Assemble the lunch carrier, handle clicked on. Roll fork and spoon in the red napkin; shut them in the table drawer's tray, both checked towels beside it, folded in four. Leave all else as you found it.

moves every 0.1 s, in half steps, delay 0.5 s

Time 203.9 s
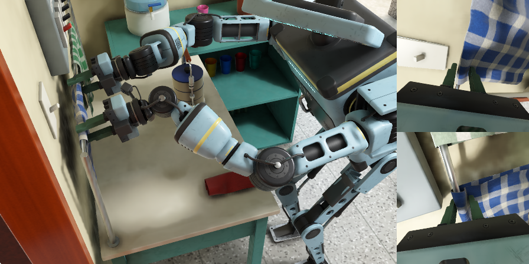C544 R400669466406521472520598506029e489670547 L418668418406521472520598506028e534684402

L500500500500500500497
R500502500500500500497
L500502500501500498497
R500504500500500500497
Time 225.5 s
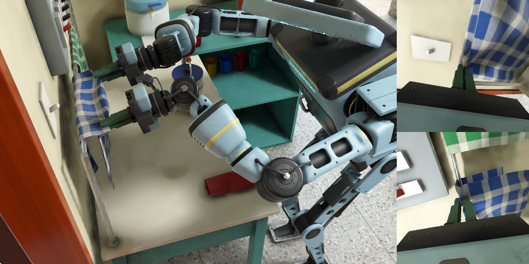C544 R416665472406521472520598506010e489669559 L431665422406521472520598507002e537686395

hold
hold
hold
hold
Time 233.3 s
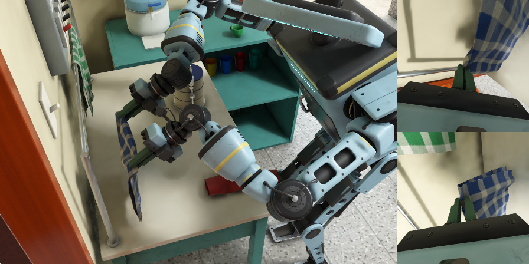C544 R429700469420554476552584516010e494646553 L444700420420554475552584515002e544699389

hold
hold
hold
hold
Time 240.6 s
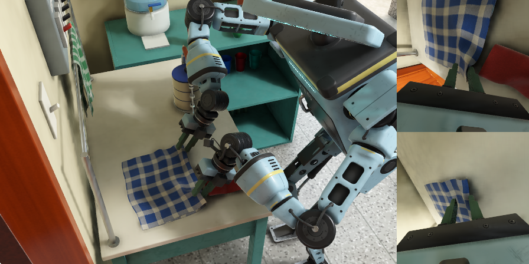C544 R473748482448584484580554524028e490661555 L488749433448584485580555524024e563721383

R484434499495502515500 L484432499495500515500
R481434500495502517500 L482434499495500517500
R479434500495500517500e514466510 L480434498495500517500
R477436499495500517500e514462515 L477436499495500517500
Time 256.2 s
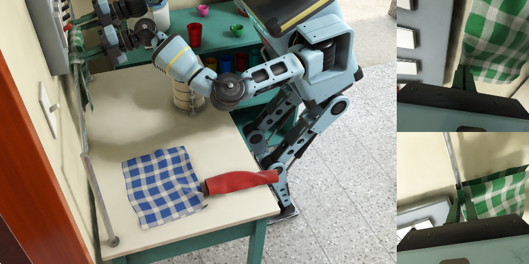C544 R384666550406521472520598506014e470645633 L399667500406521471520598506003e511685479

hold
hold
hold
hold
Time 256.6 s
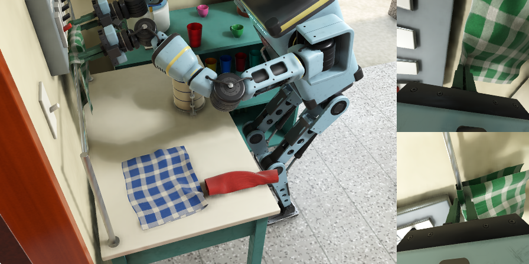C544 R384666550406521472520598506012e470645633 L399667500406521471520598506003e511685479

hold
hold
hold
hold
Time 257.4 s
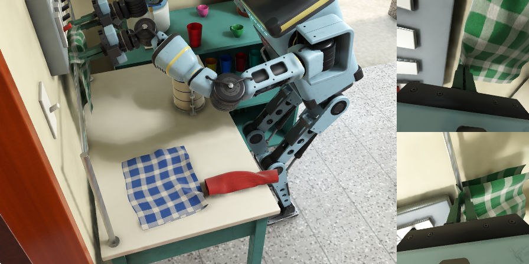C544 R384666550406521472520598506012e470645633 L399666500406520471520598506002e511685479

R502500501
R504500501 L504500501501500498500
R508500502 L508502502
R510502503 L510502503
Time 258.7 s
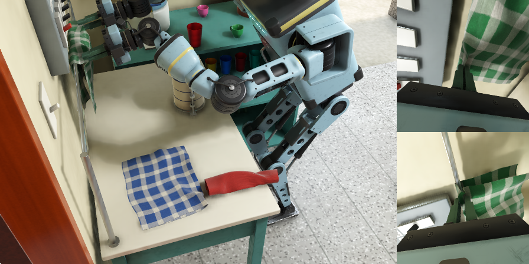C544 R387666551406520472519598506012e471643635 L402667501407521472520598506002e511687477

R508506502501500496500 L510508503501500498500
R508506502 L510508503501500496500
R508508502501500498500 L508506502
R508508502501500498500 L506506502501500498500
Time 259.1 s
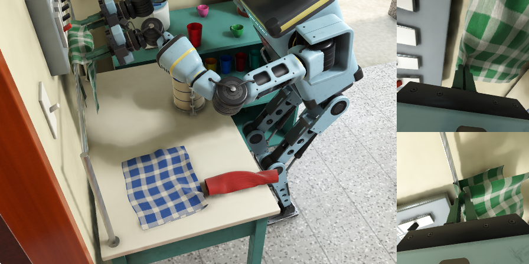C544 R389667551407521472520598506012e471643637 L404667502407521471520598506002e512687476

R506506502501500498500 L504506501
hold
L502500501
hold
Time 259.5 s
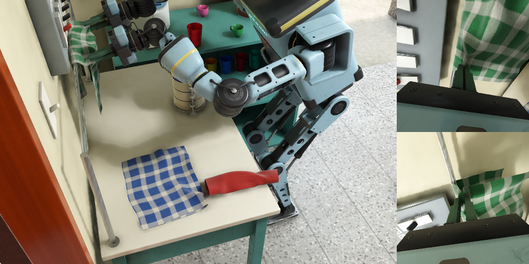C544 R391668552407523472522597507012e471642638 L406669503407523472522597507002e513688475

L500500500
hold
hold
hold
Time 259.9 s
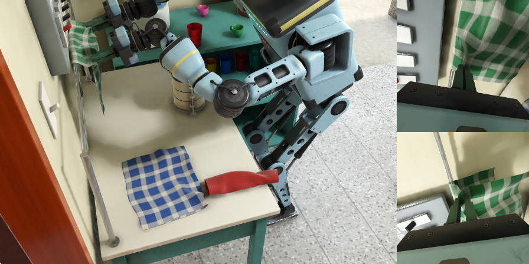C544 R392669552407524472523597507012e471642639 L407670503407524472523597507002e513688475

hold
hold
hold
hold
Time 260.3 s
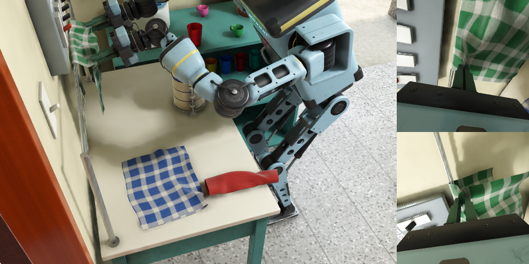C544 R392669552407524472523597507012e471642639 L407670503407524472523597507002e513688475

hold
hold
hold
hold
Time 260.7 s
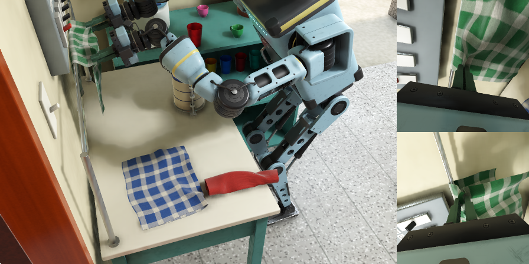C544 R392669552407524472523597507012e471642639 L407670503407524472523597507002e513688475

hold
hold
hold
hold
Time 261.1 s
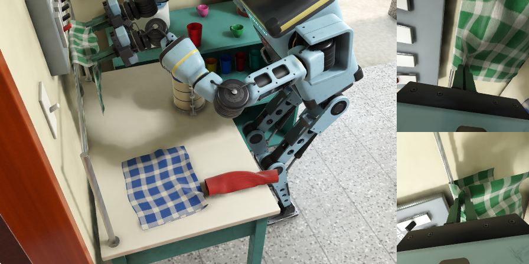C544 R392669552407524472523597507012e471642639 L407670503407524472523597507002e513688475

hold
hold
hold
hold
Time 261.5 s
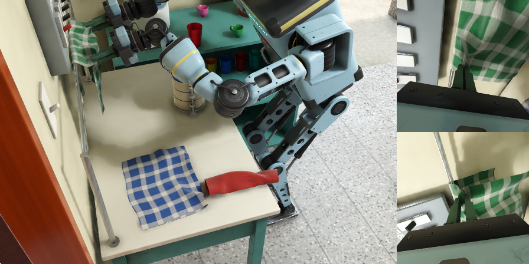C544 R392669552407524472523597507012e471642639 L407670503407524472523597507002e513688475

hold
hold
hold
hold
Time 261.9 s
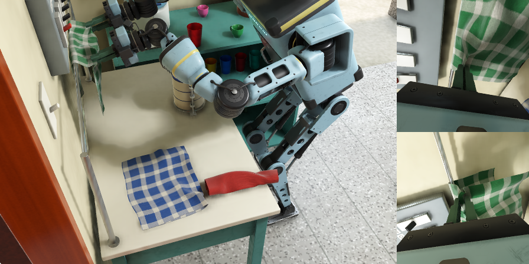C544 R392669552407524472523597507012e471642639 L407670503407524472523597507002e513688475

hold
hold
hold
R500502500
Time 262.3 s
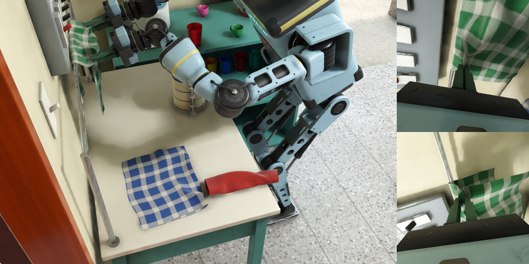C544 R392669552407524472523597507012e471642639 L407670503407524472523597507002e513688475

R504508501501500498500 L504504501501500498500
R508516502502500494500 L510510503501500496500
R514522502502500492500 L514520502502500494500
R520526504502500492500 L518526501502500492500
R522526503502500492500 L522528503505500491500
R522526503502500492500 L522526503503500490500
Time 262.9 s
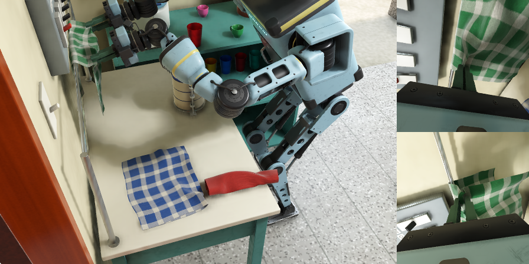C544 R392670552407524472523597507012e471643639 L407670503407524472523597507002e513688475

R523524501502502492500 L524524503502500492500
R525524501502500492500 L525524499502500492500
R528522498502500492500e502494499 L526524497502500492500
R528522498502500492500e503492497 L528522498502500492500
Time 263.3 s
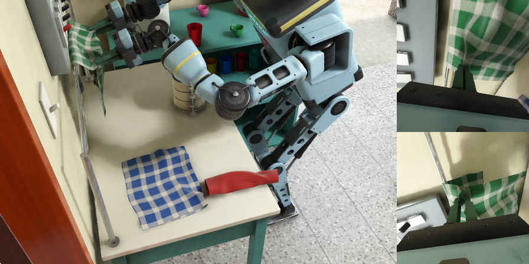C544 R395674553408529472527596508012e471643639 L410674503408528472527596508002e514690473

R529520494502500492500 L528520496502500492500
R529518494504500493500 L529518494502500492500
R530514492502500492500 L528514492502500492500
R528510490502500494500 L528510490502500494500
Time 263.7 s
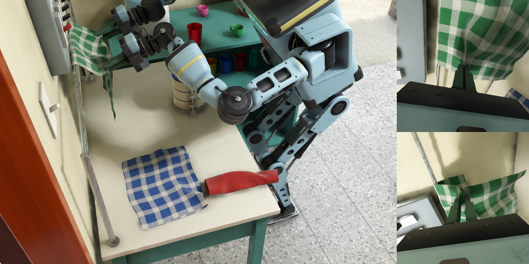C544 R400679553410534473532594510012e471643640 L415679504410534473532594510002e516692471

R529508488502500494500 L529508488502500494500
R529508486502500494500 L529508486502500494500
R530506484502500494500 L530506484502500494500
R529504482502500494500 L529506482502500494500
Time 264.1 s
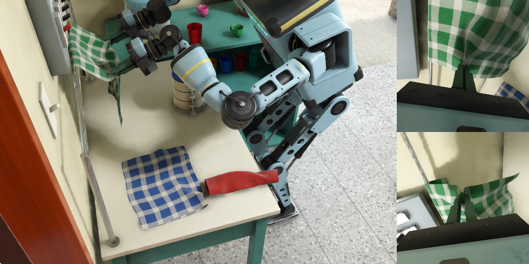C544 R406683552412539473537592511012e471642639 L421683503412539474537592511002e519695468

R524502482501500496500 L524502484502500494500
R517502486501500496500 L517502486
R508500494501500498500 L508500494
hold
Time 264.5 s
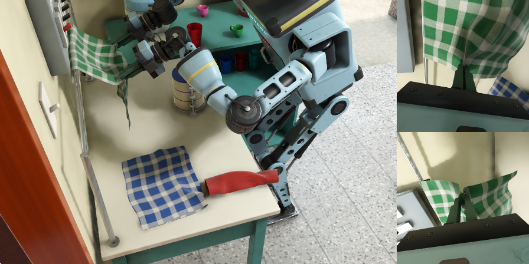C544 R412686550414543474542590513012e471641637 L427685501414543474541590513002e523696464

hold
hold
hold
hold
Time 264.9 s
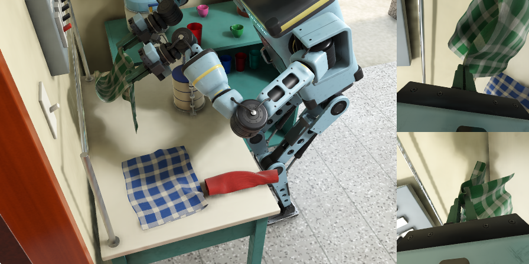C544 R418686546416547475545588514012e472641634 L433686497415547475545588514002e526696460

hold
hold
hold
hold
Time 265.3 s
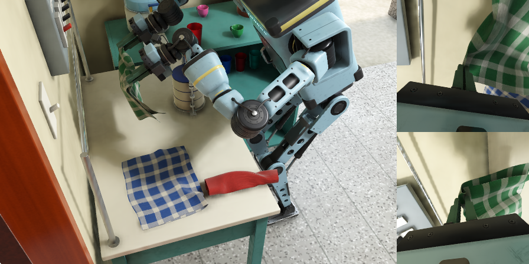C544 R419686546416547475545588514012e472640634 L434686497415547475545588514002e526696460

hold
hold
hold
hold
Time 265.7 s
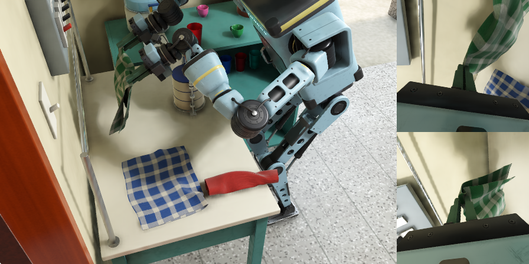C544 R418686546416547475545588514012e472640634 L433686497415547475545588514002e526696460

hold
hold
hold
hold
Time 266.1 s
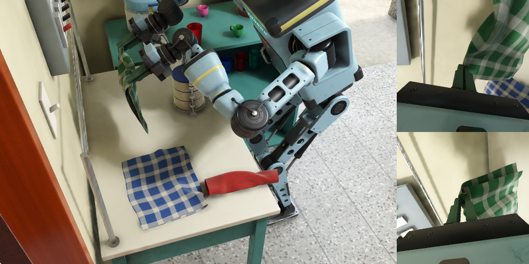C544 R418686546416547475545588514012e472640634 L433686497415547475545588514002e526696460

hold
hold
hold
hold
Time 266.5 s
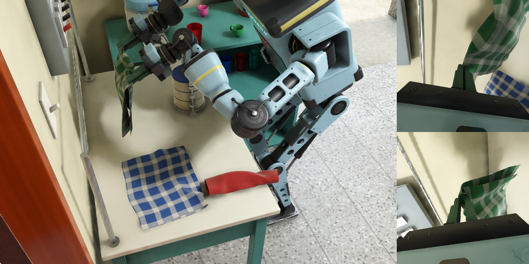C544 R418686546416547475545588514012e472641634 L433686497415547475545588514002e526696460

hold
hold
hold
hold
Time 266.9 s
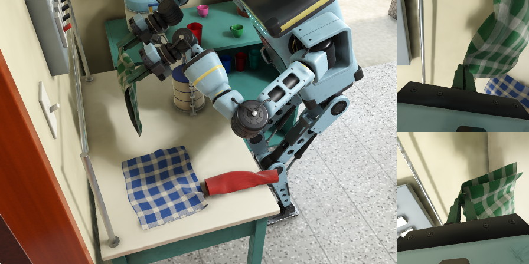C544 R418686546416547475545588514012e472640634 L433686497415547475545588514002e526696460

hold
hold
hold
hold
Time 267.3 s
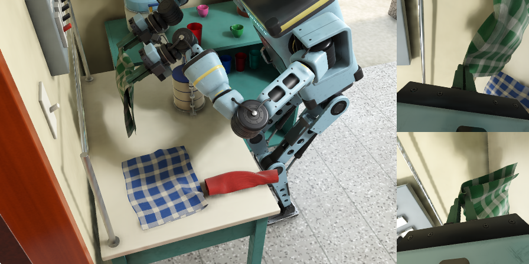C544 R418686546416547475545588514012e472640634 L433686497415547475545588514002e526696460

hold
hold
B499501500
B495505500
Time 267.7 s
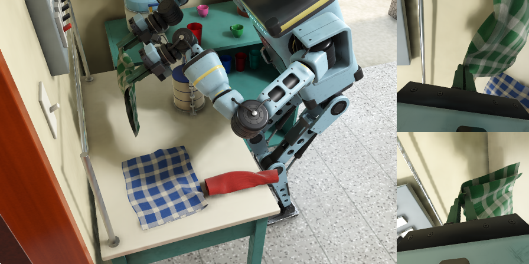C544 R418686546416547475545588514012e472640634 L433686497415547475545588514002e526696460

B489510500
L505498497 B484516500
B479522500
B475526499
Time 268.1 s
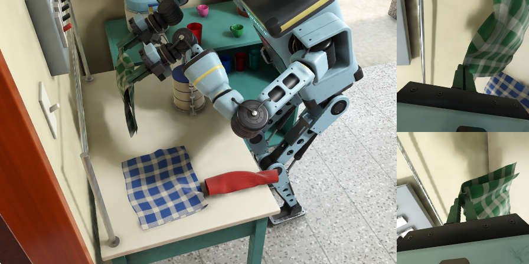C544 R418686546416547475545588514012e472640634 L433686497415547475545588514002e526696460

B471530499
B468533499
B466534500
B465535500
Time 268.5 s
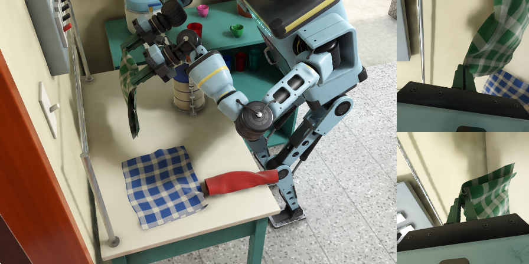C544 R423687544416547475545588514012e477641631 L438687494416547475545588514002e531696458

B465536499
B466535499
B468534499
B470531500
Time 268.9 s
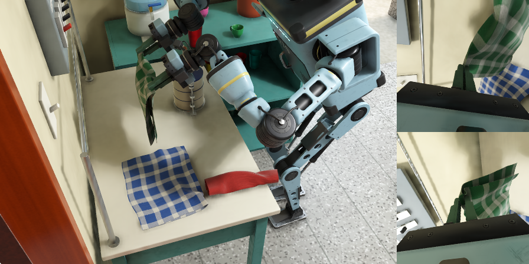C544 R439686535416547475545588514012e492641623 L454686486415547475545588514002e547696449

B473528500
B477524500
B481519499
B486514500
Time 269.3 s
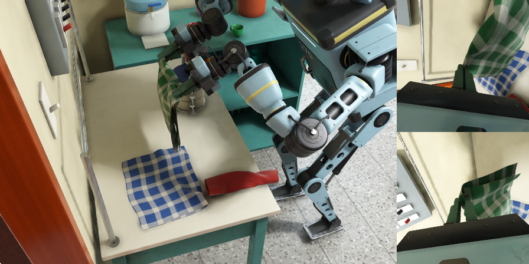C544 R458686525415547475545588514012e512640613 L473686476415547475545588514002e566696439

B492508500
R498502501
hold
hold
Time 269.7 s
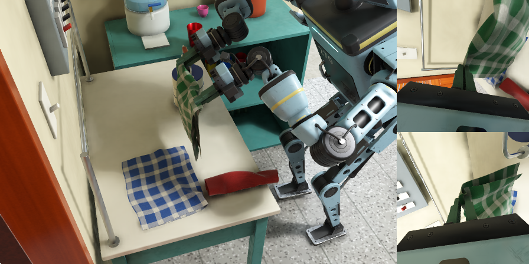C544 R474686517415547475545588514012e527640605 L488686467415547475545588514002e581696430

hold
hold
hold
hold
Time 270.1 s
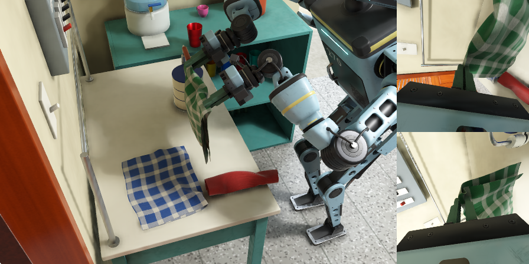C544 R479686514415547475545588514012e532640602 L494686464415547475545588514002e586696428

hold
hold
hold
hold
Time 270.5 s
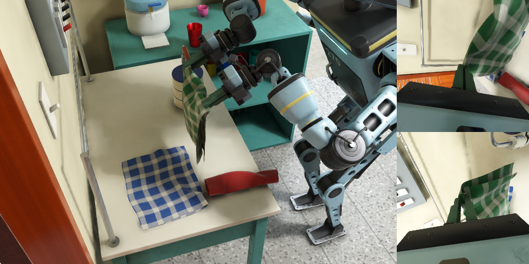C544 R478686514415547475545588514012e532641602 L493686465415547475545588514002e585696428

hold
hold
hold
hold
